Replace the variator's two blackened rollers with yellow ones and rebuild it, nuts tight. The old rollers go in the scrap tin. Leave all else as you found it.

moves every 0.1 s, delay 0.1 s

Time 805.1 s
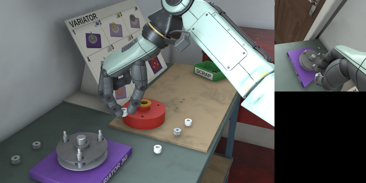C526 R491588410501600500400501497009t520542648i531568649m508572650r487552567e571564355

R464501465499491501500
R468504470499491501500
R474508476499492501500
R483511484500494501500
R491512492500496501500
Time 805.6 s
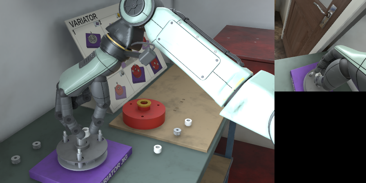C526 R473590393501600500402501480009t520542648i531568649m508572650r487552567e564563353

R497508497
hold
hold
R501503499500499500500
R501507498
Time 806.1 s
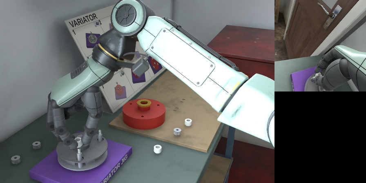C526 R470594391500600500403500476009t520542648i531568649m508572650r487552567e563563353

R500510499
R500511500
R500512500
R500512500
R500510500
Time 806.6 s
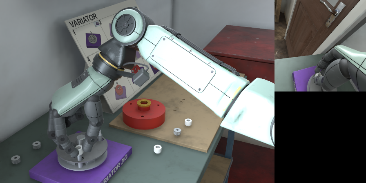C526 R470599390500600500403500475009t520542648i531568649m508572650r487552567e564563352

R500508500
R500505500
hold
hold
Rt500508497i499497499m500495498
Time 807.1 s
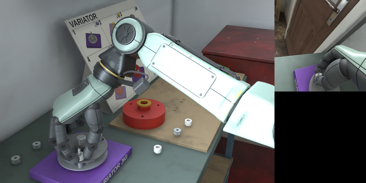C526 R470602390500600500403500475008t520542648i531568649m508572649r487552567e565563352

Rt500503499i500499500m500498499
Rt500499500i500501500m500501500
hold
Rt500499500i500501500m500501500
Rt500499500i500501500m500501500
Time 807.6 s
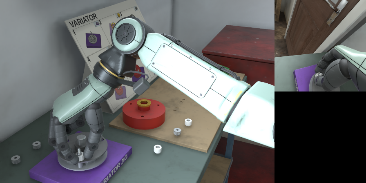C526 R470602390500600500403500475011t520541648i531569650m508573650r487552567e565563352

Rt500496500i500503500m500503500
Rt500492500i500509500m500507500r500498504
Rt500491500r500498506
Rt500491500m500503500r500499506
R500499500m500499500r500499507
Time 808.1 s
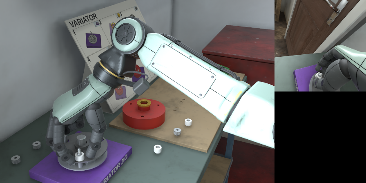C526 R470603390500600500403500475026t520534648i531578650m508580650r487550571e565563351

R500491500t500496501r500499506
R500482500t500504500i499499500r500498505
R500474500t500511499i499497500m500498499r500499500
R502472501500501500500t500503500i500500501m501500500r500499502
R512477510500505500500t500502500i500499500m500499500r500500501
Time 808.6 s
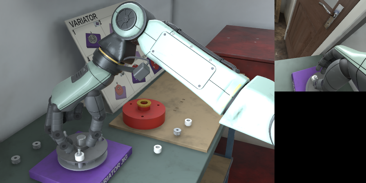C526 R470594390500600500403500476022t520536648i530577650m508578649r487548578e564563352

R523486519499509500500t500497501i500502500m500501501r500500502
R533493526499510500500i500501500
R538498530500511499500
R539500532500511499500t500499500
R538501532500511499500
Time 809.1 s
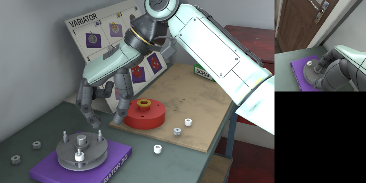C526 R486588403499600500400499493025t520534649i530579650m508579650r487548580e570564353

R538500532500511499500
R539500532500511499500
R539501532501512499500
R539500532501512499500
R539500532500511499500
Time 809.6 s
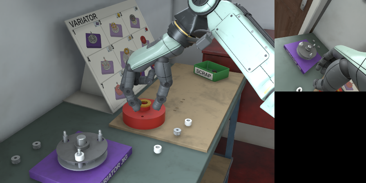C526 R508588421499600500401499515026t519533649i530579650m508579650r487548580e577565353

R539501532500511499500
R539502532501511499500
R538505531501512499500
R533516527500513499500
R526527522500514499500
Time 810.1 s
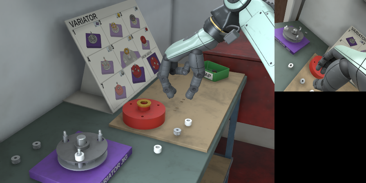C526 R529590438499600500407500537026t519533649i530579650m508579650r487548580e582565355

R516532514501512499500
R507532506501509499500
R502527501501507500500
R500519500501505500500
R499510500
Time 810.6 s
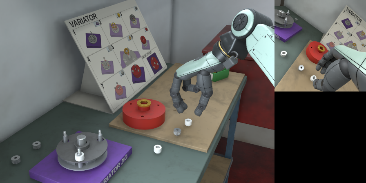C526 R536606443500600499416500554026t519533649i530579650m508579650r487548580e585566351

hold
hold
hold
R500503499
R500507499
R500510500
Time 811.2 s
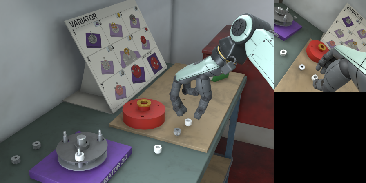C526 R536608443500600500416500554026t519533649i530579650m508579650r487548580e585567349

R500511500
R500510500
R500507500
R500504500
hold
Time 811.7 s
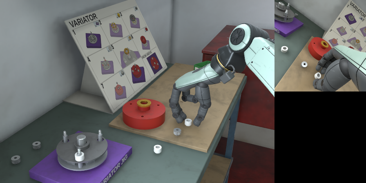C526 R536613443500600500416500554026t519533649i530579650m508579650r487548580e585567349

hold
Rt500502500i500497500m500498500
Rt500505500i500494500m500494500
Rt500505500i500494500
Rt500505500i500494500m500494500
Rt500505500i500494500m500494500
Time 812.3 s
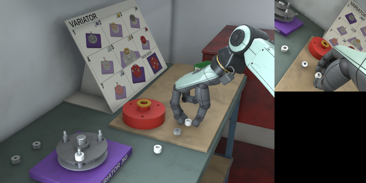C526 R536613443500600500416500554017t520537649i531574650m508574650r487548580e585567348

Rt500504500i500494500m500494500
Rt500501499i500498499m500499499
Rt500506498i499497498m500498498r500500499
Rt501511496i499496498m500496497r500500497
Rt501514496i499494498m500494497r500500496
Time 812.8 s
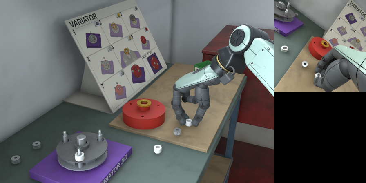C526 R536613443500600500416500554012t520539649i531569650m508570650r487548580e585567348

hold
Rr500500497
Rm499494498r500500497
Rr500500497
Rr500501497
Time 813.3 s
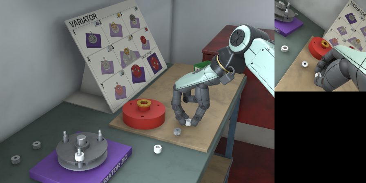C526 R536613443500600500416500554009t520541648i531569650m508570650r487548574e585567348

R500498500r500501497
R500492500
R500484500r500501497
R500473500500503500500
R499465499500507500500
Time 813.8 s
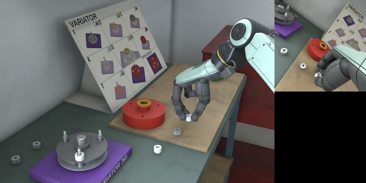C526 R536608443500600500416500555009t520541648i531569650m508570650r487550569e585567349

R492460495500509500500r500502498
R484461490500511500500
R473470484500512500500
R464483478499511500500
R459492474499510500500
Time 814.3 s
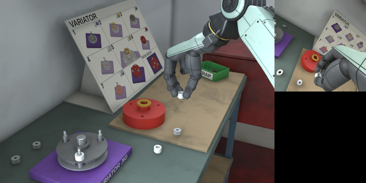C526 R526589437500600500429499570009t520541648i531569650m508570650r487552567e583567348

R458498474500509500500
R458500474500509500500
R459500474500509500500
R459500474500509501500
R458501474500509501500
